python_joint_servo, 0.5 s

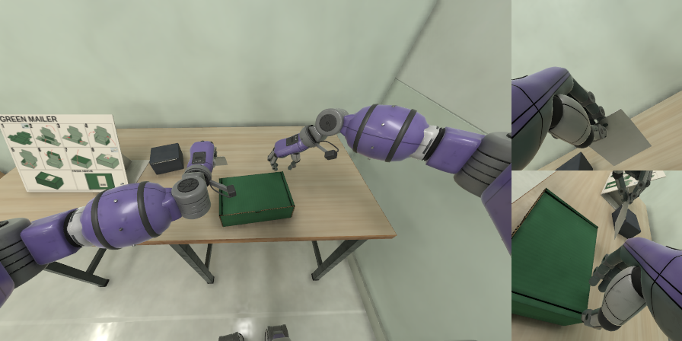R joints 80 52 -84 92 97 -48 -48, 492 -163 144, 17 -4 -98, 24 97 0, 34, tips 15 22 124, 23 72 126, 6 71 126, -10 41 66. L joints 61 39 -83 117 -22 -75 90, 517 75 194, 67 -2 -74, -74 2 -67, 0, tips 15 -41 124, 24 -52 125, 6 -52 125, -10 -43 56. Torso joints 536. Base. Camera 87 -11 571, 68 -9 -73, -14 -99 0
right.servo_j([1.397, 0.910, -1.470, 1.605, 1.701, -0.830, -0.832])
right.gripper.move(0.034)
right.move_thumb(0.015, 0.022, 0.124)
right.move_index(0.023, 0.072, 0.126)
right.move_middle(0.006, 0.071, 0.126)
right.move_ring(-0.010, 0.041, 0.066)
left.servo_j([1.073, 0.685, -1.450, 2.036, -0.381, -1.306, 1.564])
left.gripper.move(0.000)
left.move_thumb(0.015, -0.041, 0.124)
left.move_index(0.024, -0.052, 0.125)
left.move_middle(0.006, -0.052, 0.125)
left.move_ring(-0.010, -0.043, 0.056)
torso.move(0.536)
base.move(0.000, 0.000, 0.000)

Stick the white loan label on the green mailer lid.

right.servo_j([1.395, 0.909, -1.470, 1.603, 1.702, -0.829, -0.834])
right.move_thumb(0.015, 0.023, 0.124)
right.move_ring(-0.010, 0.041, 0.067)
left.servo_j([0.971, 0.370, -1.561, 1.951, -0.687, -1.572, 1.555])
left.move_thumb(0.016, -0.052, 0.120)
left.move_index(0.022, -0.045, 0.123)
left.move_middle(0.006, -0.046, 0.122)
left.move_ring(-0.010, -0.042, 0.056)
